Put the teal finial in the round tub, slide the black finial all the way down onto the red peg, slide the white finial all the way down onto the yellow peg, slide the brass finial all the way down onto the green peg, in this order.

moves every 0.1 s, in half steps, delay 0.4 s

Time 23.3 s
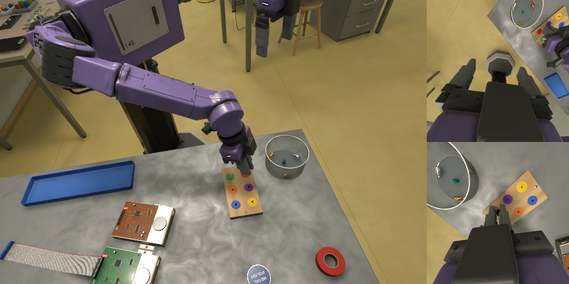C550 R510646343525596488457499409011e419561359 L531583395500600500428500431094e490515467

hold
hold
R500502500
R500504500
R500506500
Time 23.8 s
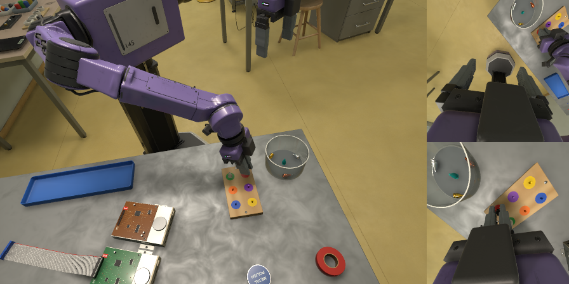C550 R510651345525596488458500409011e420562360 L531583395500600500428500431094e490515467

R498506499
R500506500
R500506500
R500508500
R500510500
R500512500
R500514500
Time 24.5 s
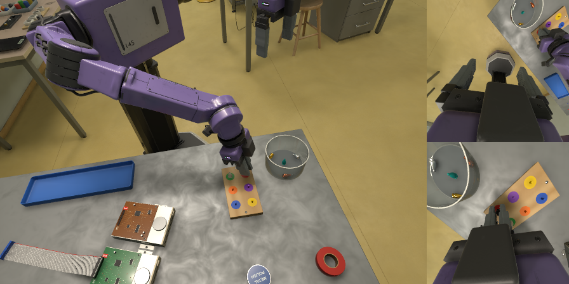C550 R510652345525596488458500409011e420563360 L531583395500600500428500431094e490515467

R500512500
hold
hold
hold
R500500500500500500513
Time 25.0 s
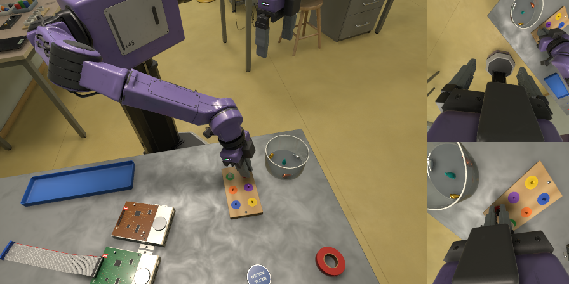C550 R510654345525596488458500409011e421564360 L531583395500600500428500431094e490515467

hold
hold
hold
hold
hold
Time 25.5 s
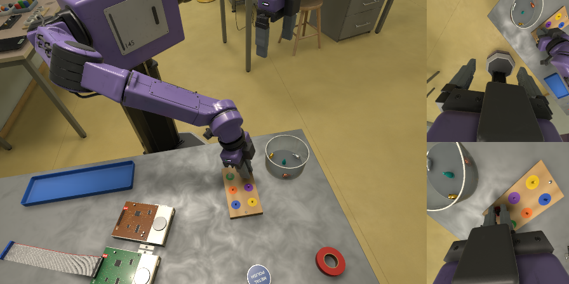C550 R510655345525596488458500409024e421564360 L531583395500600500428500431094e490515467

R499490502
R497478501
R491456500
R479442497500500500503e469462486
R460444495e451456478
R442462491
R440498492
R448528494
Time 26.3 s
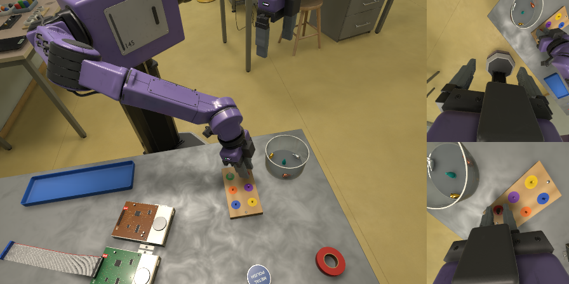C550 R509652345525596488458500409024e420562360 L531584395500600500428500431094e490515467

R469548497
R485552500
R494542499
R498528499
R498514499
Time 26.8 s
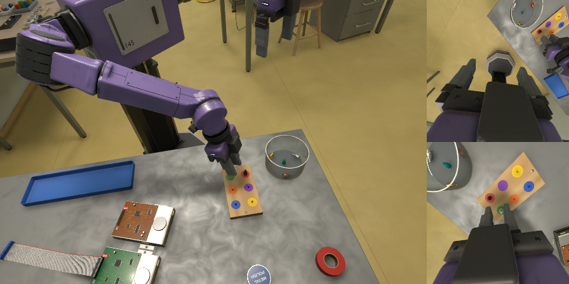C550 R500646344525596488457500409027e411556355 L531583395500600500428500431094e491515467

hold
hold
hold
R500500500500500500473
hold
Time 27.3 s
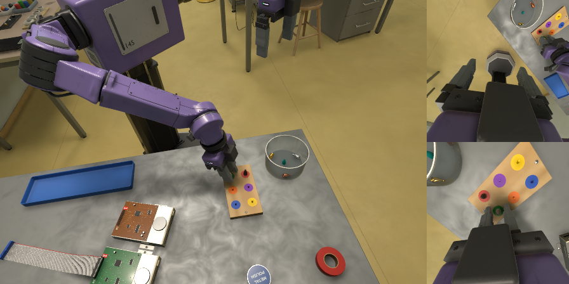C550 R498654344525596488458500409027e412559355 L531583395500600500428500431094e490515467

hold
hold
hold
hold
R500496500
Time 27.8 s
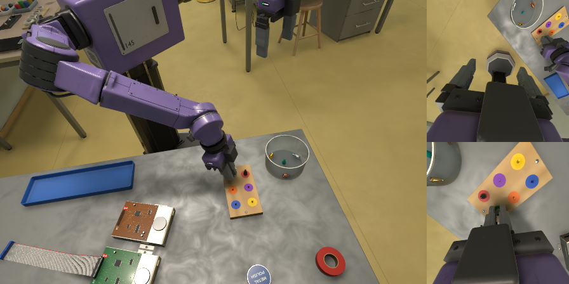C550 R498654344525596488458500409011e412559355 L531583395500600500428500431094e490515467

R500490500
R500480500
R500468500e488488497
R506456492
R514448480
R532454455
R548468429
R562484412
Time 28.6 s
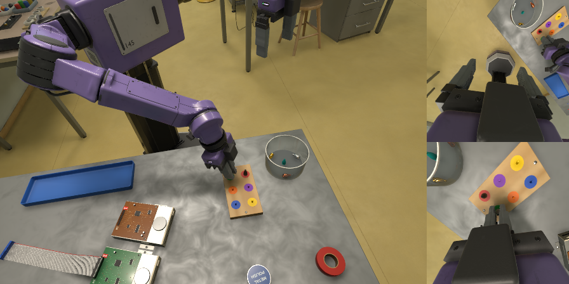C550 R498652344525596488458500409011e411558355 L531583395500600500428500431094e490515467

R566500405
R556518420
R540532441
R522536466
R510532483
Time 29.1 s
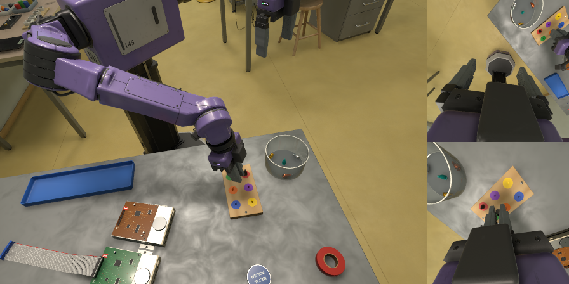C550 R504644334524596489458500409011e415560356 L531583395500600500428500431094e490515467

hold
R501512498
hold
hold
hold
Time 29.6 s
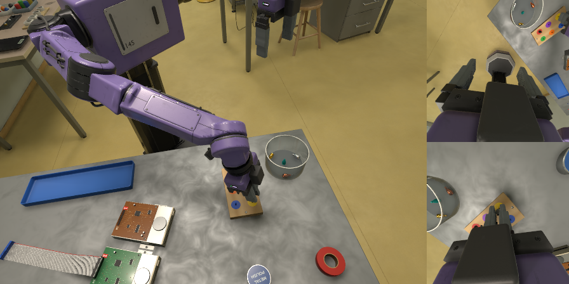C550 R512649323525596489458500409011e425573362 L531583395500600500428500431094e490515467

hold
R500502500
R500504500
R500506500
R500506500
R499506502
R499508502
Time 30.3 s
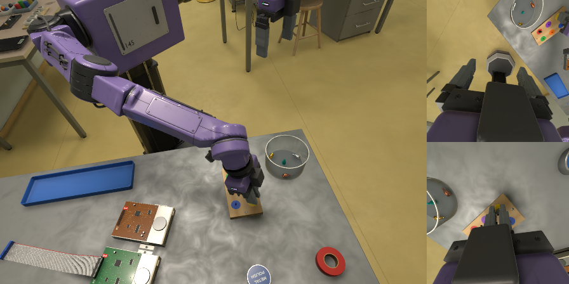C550 R512651322525596488458500409011e425574363 L531583395500600500428500431094e490515467

R499510502
R500512500
R500512500
R500512500
R500510500
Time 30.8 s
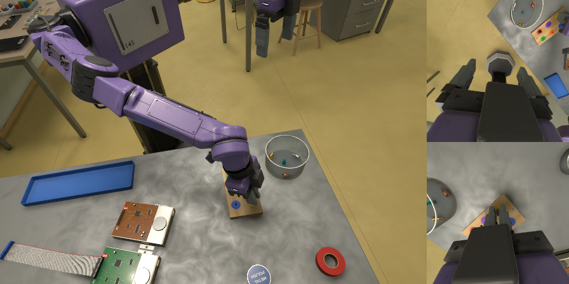C550 R512652323525596488458500409011e426575363 L531583395500600500428500431094e490515467

hold
hold
hold
hold
R498500499500500500513
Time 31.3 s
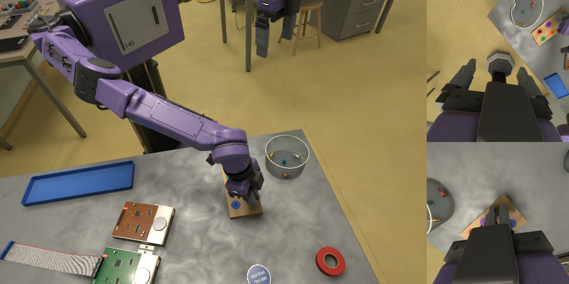C550 R512654323525596488458500409011e426577363 L531583395500600500428500431094e490515467

hold
hold
hold
hold
hold
R500492500 L502508496
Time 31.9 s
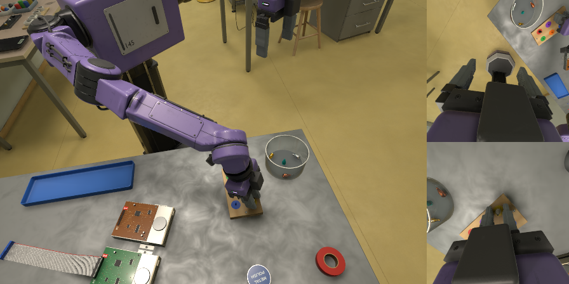C550 R512655323525596488458500409024e426577363 L531583395500600500428500431094e490515467

R500480500 L504520491500498500500
R498460499e487478485 L509542480500494500500
R493440497 L514562469500492500495
R476424491502502501500 L520584456500490500500
R457414483503504503509 L522600446500488500500
R429418472504508506500 L524610443500486500500
R407428464506512507509 L525616441498486499491
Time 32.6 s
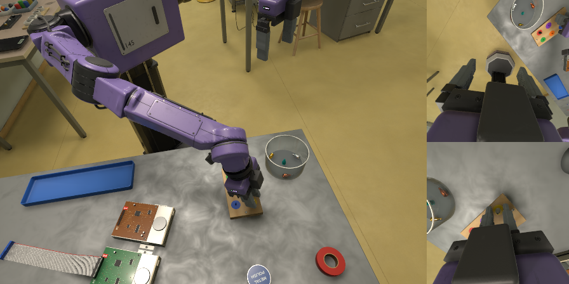C550 R512652322525596488458500409024e425575363 L532586394500600500429500430094e491516466

R387438455507514510500e410444457 L525618441498486499500
R377446452507514510506e402454460 L526618439498486499500
R373448451506514511500e403460467 L523618445498488499500
R373450451506516511506e406464475 L521618450498488499500
R382454455507514510500 L517606462
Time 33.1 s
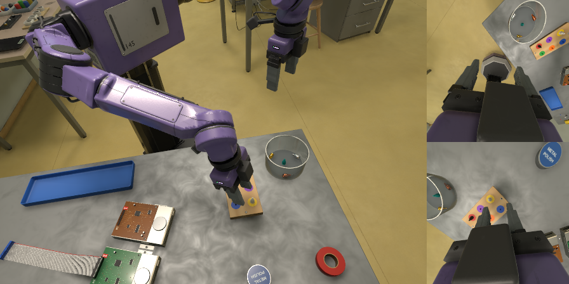C550 R503637319523597488454500411038e415563356 L536605384499600501435500424080e496529454

R395460461507512510500 L512592473498494499500
R419470470506510507500 L507570484
R442478478504508506500 L504548491
L503528497
R483494494
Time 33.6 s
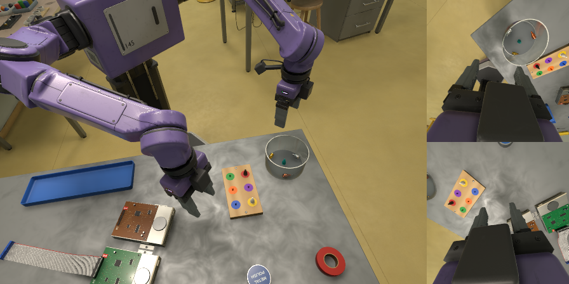C550 R479626309516598490445500416050e396554349 L541628373499600501441500419080e501550444

hold
hold
hold
hold
hold
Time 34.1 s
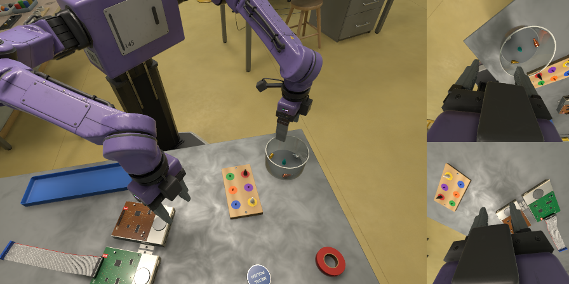C550 R468622305512599491441500419050e388552349 L542638371499600500442500418080e503559441

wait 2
L500510500
L500524500
L497546501
L497564501
L496574505
L495570506
L492552512
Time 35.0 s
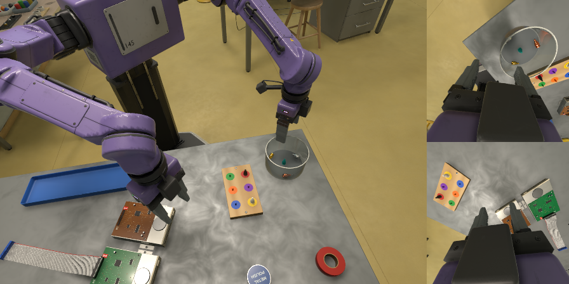C550 R467622305512599492441500419050e388552349 L542640371500600500442500418080e503560441

L487532518
L485516524
L483506527
L482502529
L483500527
